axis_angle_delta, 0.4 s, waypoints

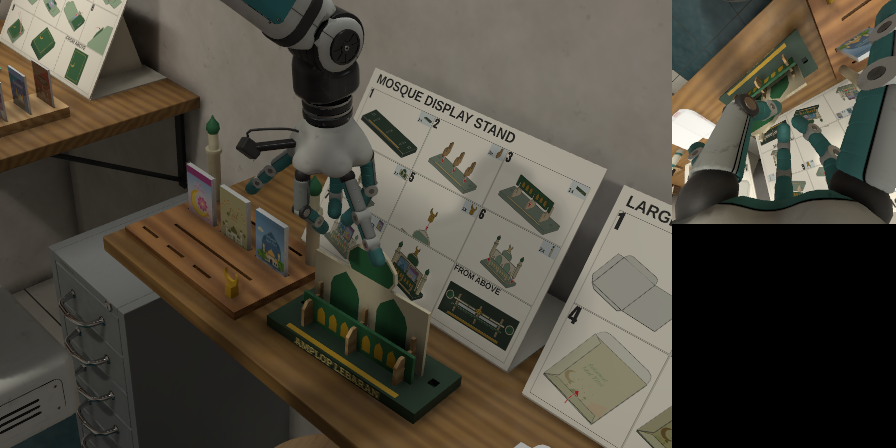R 564 -43 201, 10 0 -100, 99 4 10, 20, tips 0 -18 146, 112 -36 130, 11 14 146, -11 15 147, -113 -36 130. Base. Camera -108 -725 811, 59 59 -54, 73 -69 4

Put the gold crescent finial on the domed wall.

position: -4.4 12.3 -9.1; rotation: 0.12 0.57 -0.81 2.6; gripper: 2.0; thumb: 0.0 0.0 -0.1; index: 0.0 0.0 0.0; middle: 0.0 0.0 0.0; ring: 0.0 0.1 0.1; little: 0.0 0.0 0.0
base: 0.0 0.0 0.0
